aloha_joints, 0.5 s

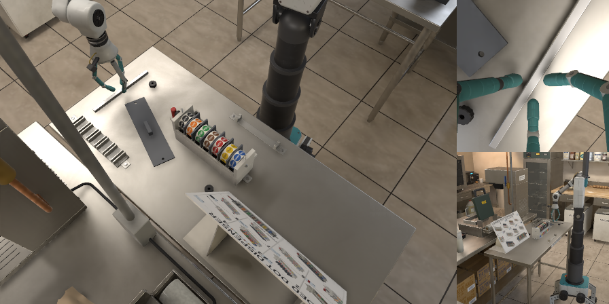R joints 47 87 -87 96 -93 49 -69, 329 -484 25, 2 7 -100, -23 -97 -7, 30, tips 0 -22 199, 19 11 199, -18 11 200. Torso joints 537. Base. Camera 842 220 998, -43 -23 -88, -49 87 1
[0.817, 1.523, -1.514, 1.672, -1.617, 0.852, -1.202, 0.17, 0.000, -0.022, 0.199, 0.019, 0.011, 0.199, -0.018, 0.011, 0.200, 0.537, 0.000, 0.000, 0.000]

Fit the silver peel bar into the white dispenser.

[0.798, 1.498, -1.524, 1.640, -1.616, 0.822, -1.201, 0.17, 0.000, -0.022, 0.199, 0.019, 0.011, 0.199, -0.018, 0.011, 0.200, 0.537, 0.000, 0.000, 0.000]
